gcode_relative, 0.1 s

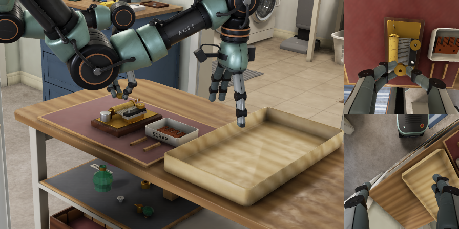R 564 -184 257, 0 1 -100, 0 100 1, 126, tips 0 -75 146, 12 74 147, -12 74 147. L 428 325 114, 0 0 -100, 55 -83 0, 16, tips 0 16 145, 12 -17 146, -12 -17 147. Base. Camera 124 -1253 693, 26 89 -37, 96 -27 4

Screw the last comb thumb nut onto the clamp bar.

T2 G91 G1 X5.2 Y-7.2 Z-0.2 A0.1 B-0.2 C11.0 S1.6
